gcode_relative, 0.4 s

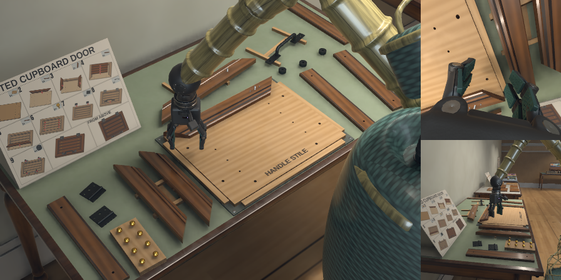R 704 83 90, 0 -1 -100, 64 77 -1, 72. Base. Camera -317 858 1361, 54 -46 -70, -64 -77 1

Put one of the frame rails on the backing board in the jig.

G91 G1 X-38.7 Y102.1 Z0.2 A0.1 B0.1 C23.2 S71.8
